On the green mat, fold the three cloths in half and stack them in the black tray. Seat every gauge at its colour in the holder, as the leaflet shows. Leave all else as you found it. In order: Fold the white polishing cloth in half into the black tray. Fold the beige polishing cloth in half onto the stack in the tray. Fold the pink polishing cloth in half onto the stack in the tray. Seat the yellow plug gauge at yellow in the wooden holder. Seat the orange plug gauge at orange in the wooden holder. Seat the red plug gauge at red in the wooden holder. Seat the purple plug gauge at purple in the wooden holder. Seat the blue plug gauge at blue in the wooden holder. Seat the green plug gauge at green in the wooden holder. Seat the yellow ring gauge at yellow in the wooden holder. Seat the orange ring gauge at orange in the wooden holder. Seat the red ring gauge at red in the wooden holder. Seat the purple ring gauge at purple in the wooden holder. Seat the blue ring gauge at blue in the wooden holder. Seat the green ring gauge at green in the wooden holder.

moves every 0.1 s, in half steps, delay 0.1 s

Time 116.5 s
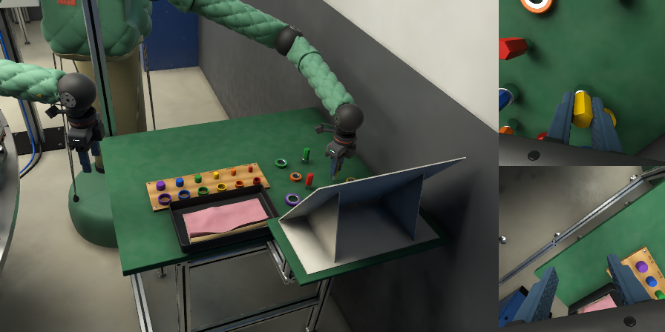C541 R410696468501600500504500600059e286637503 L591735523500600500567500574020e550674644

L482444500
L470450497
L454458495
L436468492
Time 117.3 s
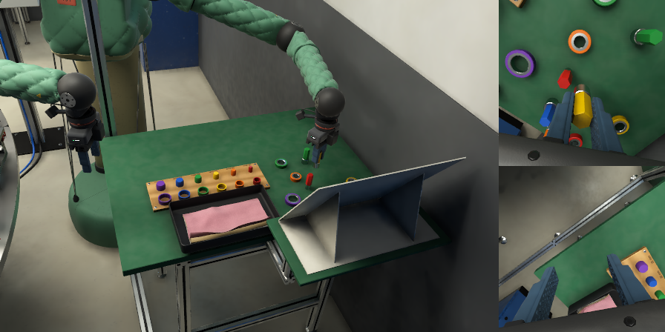C541 R409696468500600500504500600059e286637503 L567724518500600500567500574020e551673644

L397496481
L395496481
L395496481
L395496483
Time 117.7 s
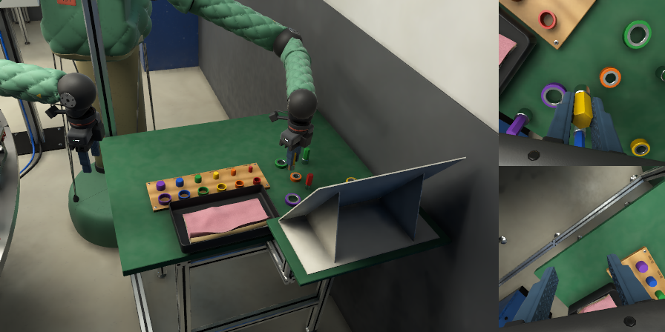C541 R410696468500600500504500600059e287637503 L546724514500600500567500574020e548679640

L397496483
L395496481
L397496481
L403498481e479532449
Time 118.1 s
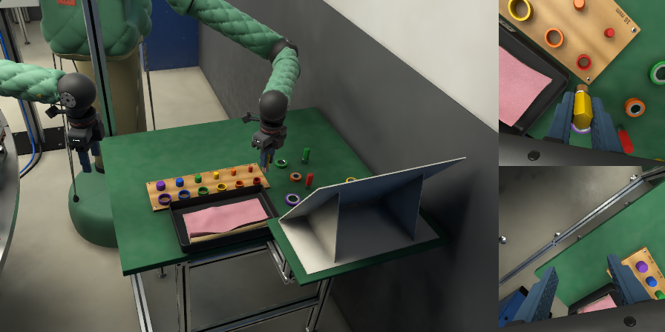C541 R410696468500600500504500600059e287637503 L526724510500600500567500574020e544687634

L407500483e491508452
L420504486e491508458
L430510488
L440514490
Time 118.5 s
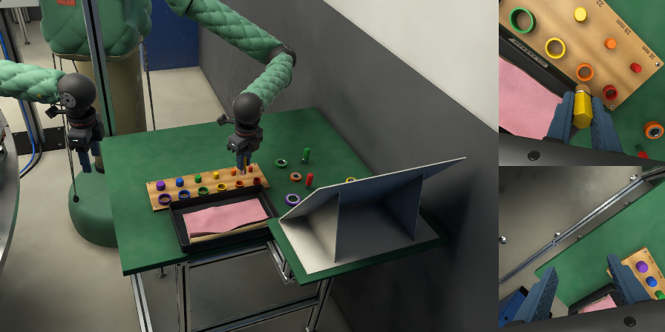C541 R409696468500600500504500600059e287637503 L509726506500600500567500574020e542689627

L448518491
L458520493
L464518495
L472514497
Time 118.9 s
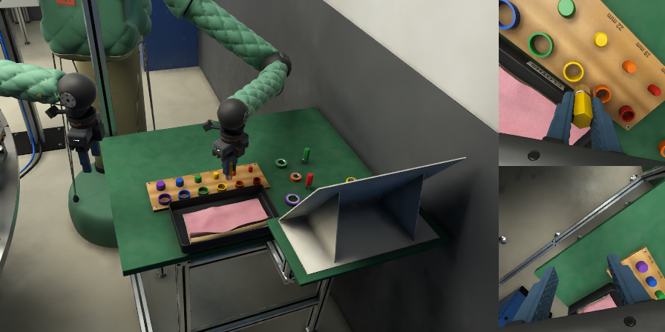C541 R410696468500600500504500600059e287637503 L500730504500600500567500574020e539695623

L478510499
L484506498
L490502500
L494500502
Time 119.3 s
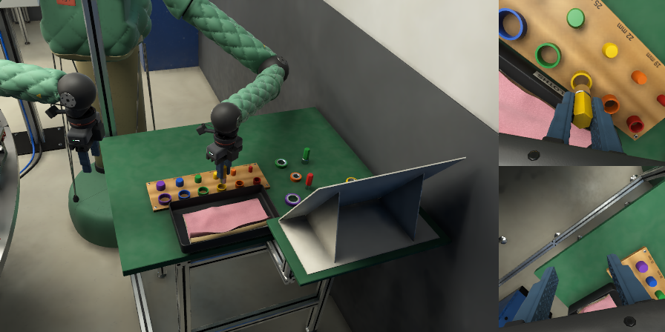C541 R410696468500600500504500600059e287637503 L497732503500600500567500574020e537697622

hold
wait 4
L498496500
hold
hold
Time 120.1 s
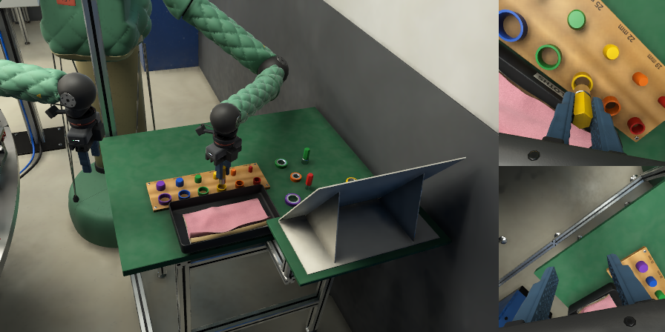C541 R410696468500600500504500600059e287637503 L496733503500600500567500574020e537697622

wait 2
L498500502
L498502504
L498506504
L498506504
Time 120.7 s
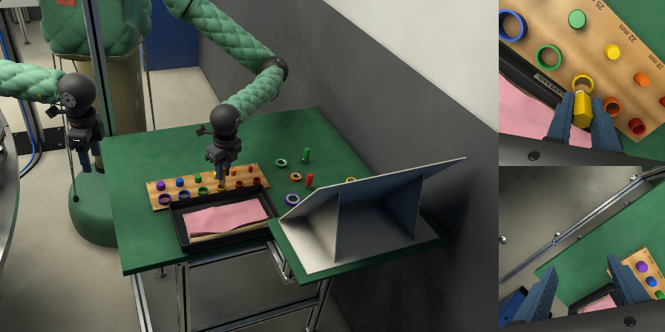C541 R410696468500600500504500600059e287637503 L496734503500600500567500574020e537697622

L498508504
L498506502
L498506502
L498506502
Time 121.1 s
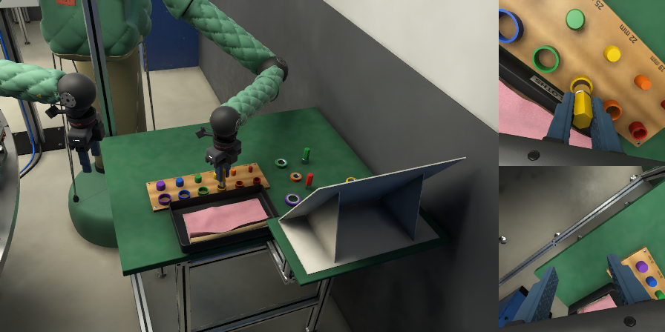C541 R410696468500600500504500600059e287637503 L496736504500600500567500574020e536698623

L498506502
L498506502
L498506502
L498506502
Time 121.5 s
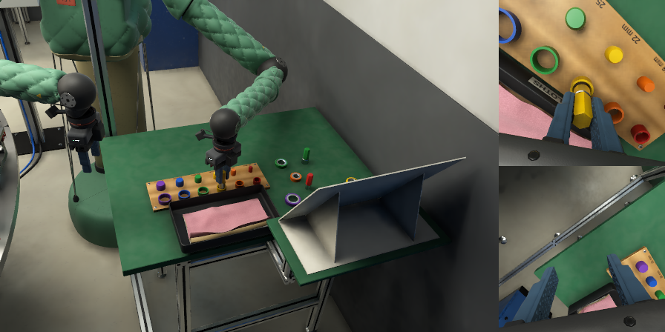C541 R410696468500600500504500600059e287637503 L496738504500600500567500574020e536699623

L498506502
L498506502
L498506502
L498506502
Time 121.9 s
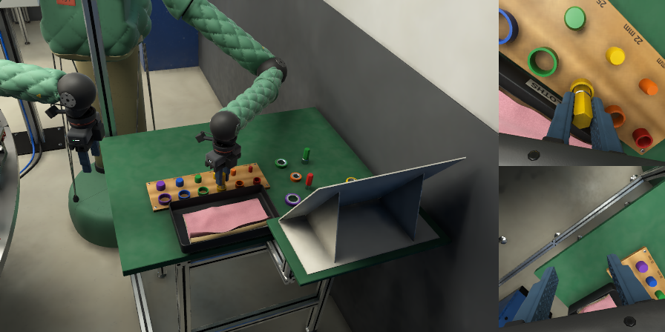C541 R410696468500600500504500600059e287637503 L496740504500600500567500574020e536699623

L498506502
L498506502
L498506502
L498510502
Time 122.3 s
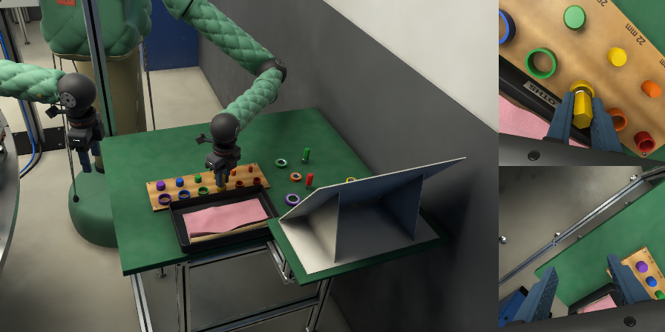C541 R409696468501600500504500600059e287637503 L496741504500600500567500574020e536700623

L498496502
hold
hold
hold
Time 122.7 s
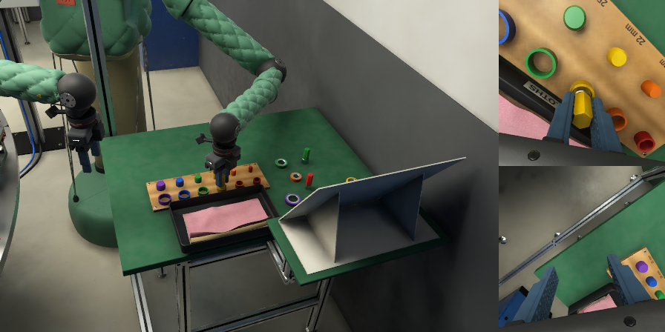C541 R410697468500600500504500600059e287637503 L496741504500600500567500574020e536700623

hold
hold
L498500502
L498504502
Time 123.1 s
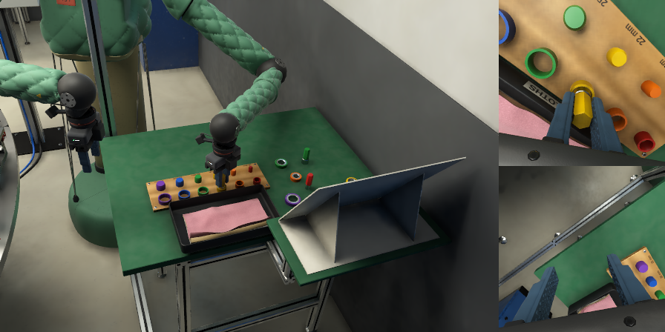C541 R410696468501600500504500600059e287637503 L496741504500600500567500574020e536700623

L498510502
L498512502
hold
hold
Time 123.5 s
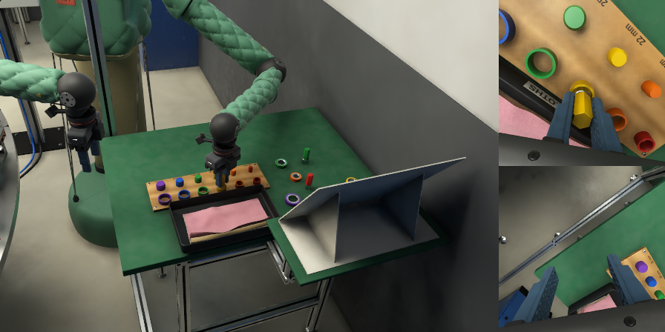C541 R409696468501600500504500600059e287637503 L496741504500600500567500574020e535700623

L498514502
hold
hold
L498512502
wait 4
L498510502
L498506502
L498504502
L498502502
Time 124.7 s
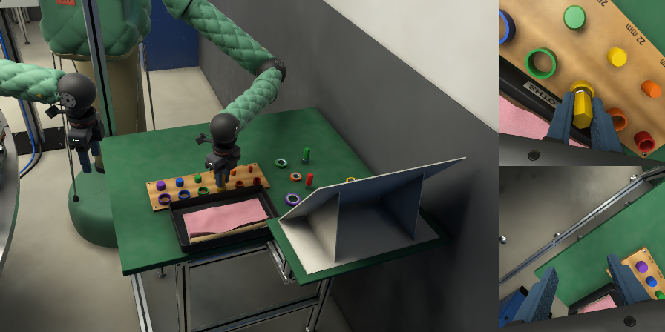C541 R410696468500600500504500600059e287637503 L496741504500600500567500574020e535700623

L498498502
hold
hold
hold
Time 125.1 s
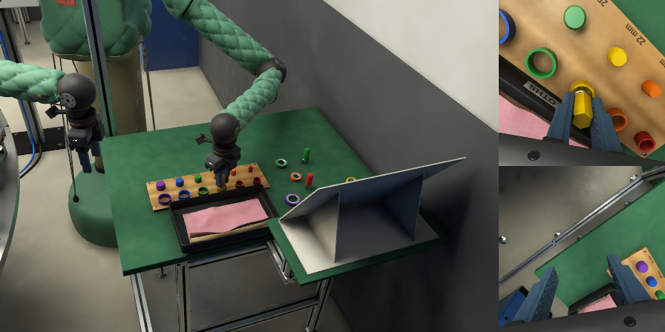C541 R410696468500600500504500600059e287637503 L496741504500600500567500574020e536700623

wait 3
L498496502
L498494502
L498492502
hold
L498492502
hold
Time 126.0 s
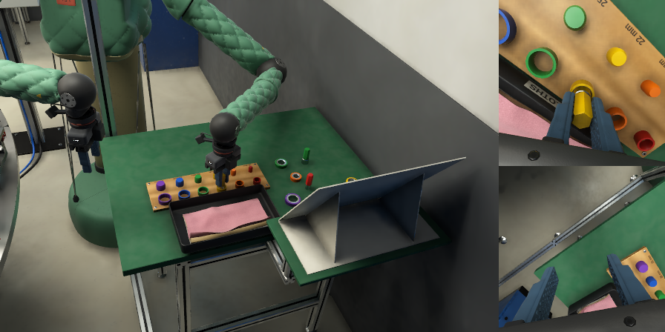C541 R410696468500600500504500600059e287637503 L496741504500600500567500574020e536700623

hold
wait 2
L498500502
L498502502
L498502502
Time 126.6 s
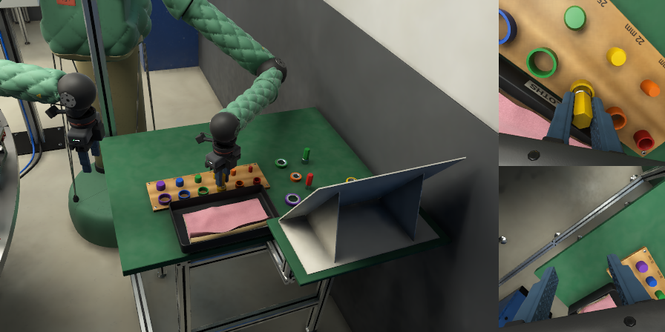C541 R410696468500600500504500600059e287637503 L496741504500600500567500574020e536700623

L498500502
hold
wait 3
L498500502500500500514
hold
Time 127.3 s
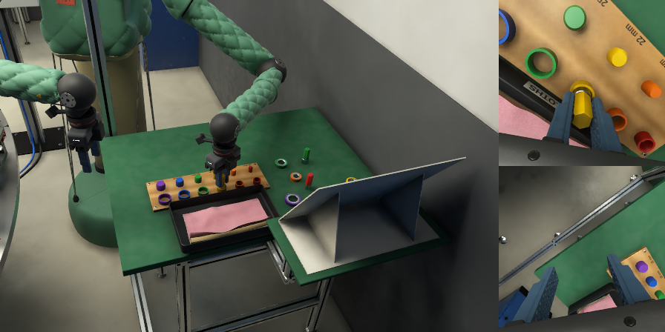C541 R410696468500600500504500600059e287637503 L496741504500600500567500574032e536700623

hold
hold
L498494502500500500504
L498490502
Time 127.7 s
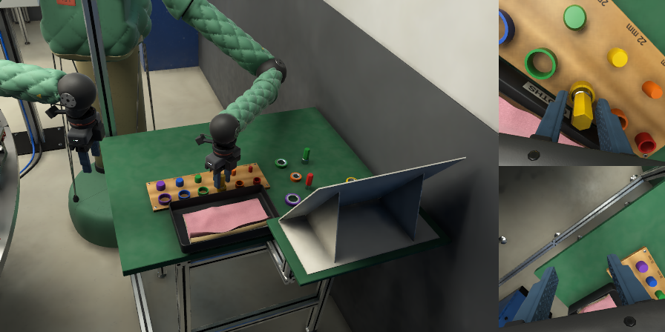C541 R410696468500600500504500600059e287637503 L496742504500600500567500574038e535700623

L500482502
L500470502
L498460502
L498452502
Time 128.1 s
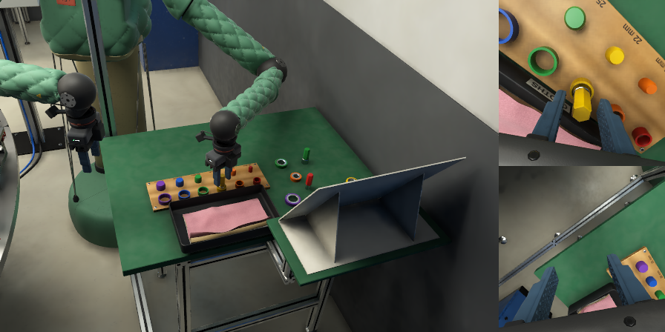C541 R410696468500600500504500600059e287637503 L496737504500600500567500574038e536698623

L498456502
L500466502
L498480502
L498488502
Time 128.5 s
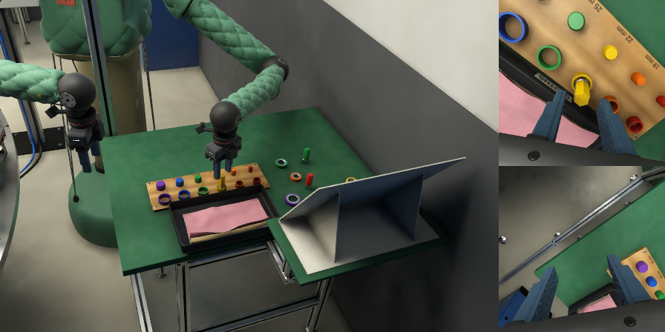C541 R409696468500600500504500600059e287637503 L496730504500600500567500574038e537697622

hold
hold
L506496502
L518496500
L536496497
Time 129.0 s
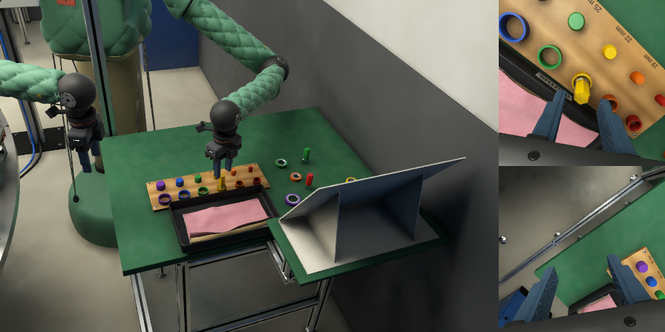C541 R410696468501600500504500600059e287637503 L498730503500600500567500574038e538696622

L550496493
L570496490
L584494490
L596494487
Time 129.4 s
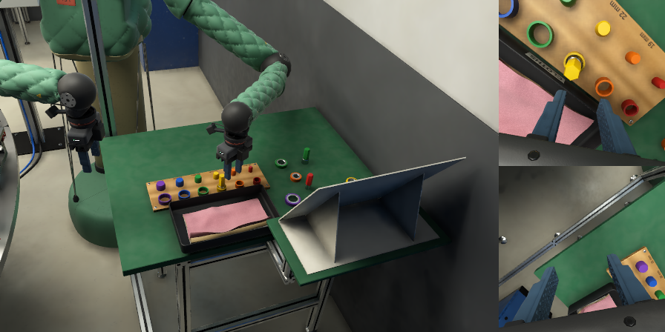C541 R410696468500600500504500600059e287637503 L511730501500600500567500574038e540692623

L596494487
L594494487
L598494487498500498500
L594494487
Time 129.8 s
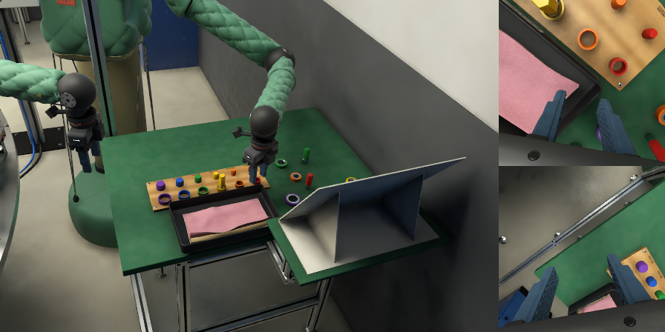C541 R410696468500600500504500600059e287637503 L532730498500600500567500574038e543687624

L596494487
L596494487
L596494487
L598494487
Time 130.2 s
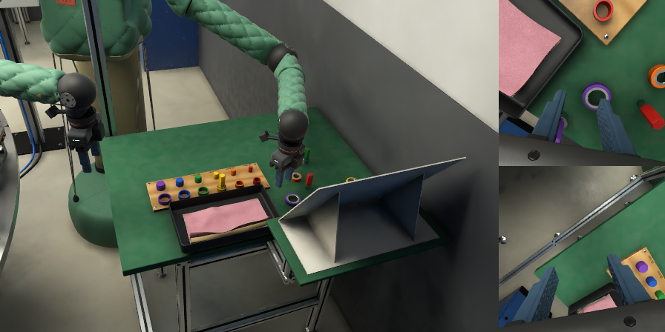C541 R410696468500600500504500600059e287637503 L549730495500600500567500574038e544684622

L596494487
L596494487
L592496487
L584500490
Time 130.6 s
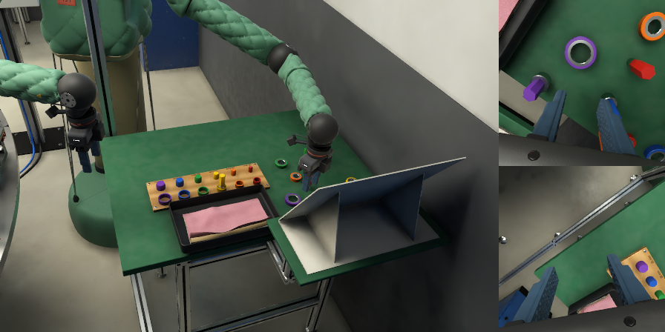C541 R410696468500600500504500600059e287637503 L569729492499600500567501574038e544682616

L578502490
L570506490
L556508492
L542510495
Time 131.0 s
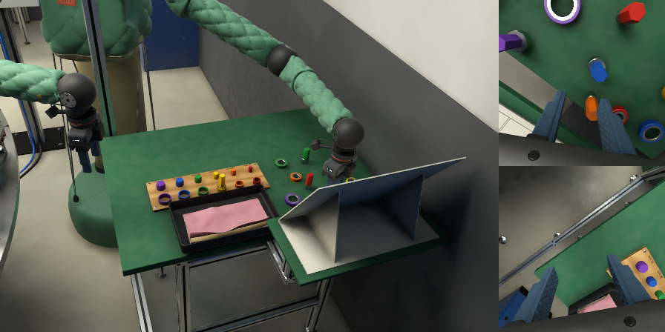C541 R410696468500600500504500600059e286637503 L587731489499600500567501574038e542681609

L532508497
L518506500
L510502500
hold
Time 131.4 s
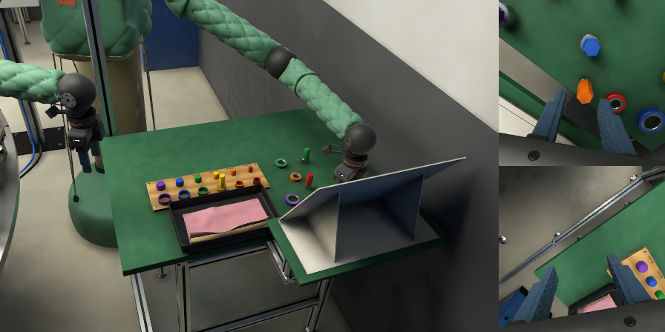C541 R410696468500600500504500600059e286637503 L592734488500600500567500574038e541680606

L500496502
hold
hold
L498498504
L498504504
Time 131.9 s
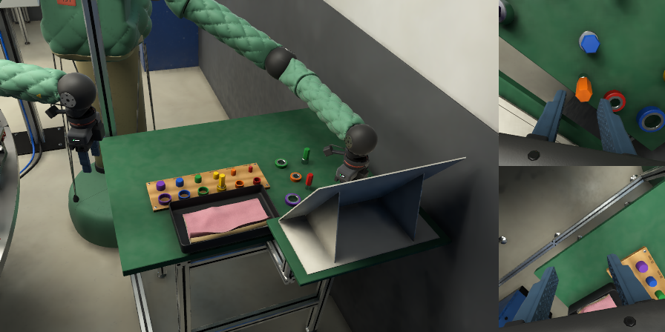C541 R410696468500600500504500600059e286637503 L592734488500600500567500574038e541680606

L496512506
L496518506
L498524506
L498528506500500500497
